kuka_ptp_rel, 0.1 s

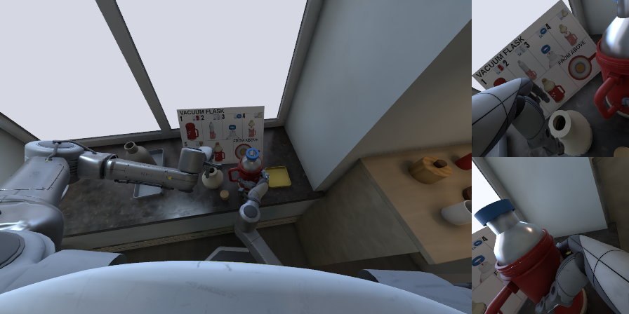R joints -11 0 -41 90 -76 -52 157, 515 -43 99, 81 39 -44, 43 -90 0, 94, tips 9 -6 134, 26 106 136, 7 104 136, -10 103 132. L joints 48 50 -90 121 10 -73 99, 535 145 125, 0 -1 -100, -100 2 0, 59, tips 10 0 134, 17 -102 136, 7 -47 80, -11 -43 71. Torso joints 658. Base. Head 3 54. Camera 127 5 771, 58 3 -81, 5 -100 0

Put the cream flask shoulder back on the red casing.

R: PTP_REL {A1 -0.01, A2 -0.02, A3 0.00, A4 0.09, A5 0.05, A6 -0.02, A7 -0.12}
R: GRIP(79.6)
L: PTP_REL {A1 0.00, A2 -0.32, A3 -0.67, A4 -0.91, A5 -0.48, A6 0.68, A7 0.51}
L: GRIP(54.8)
L: SET_thumb({thumb_x 0.5, thumb_y -1.0, thumb_z 0.0})
L: SET_index({index_x 0.0, index_y 1.0, index_z 0.0})
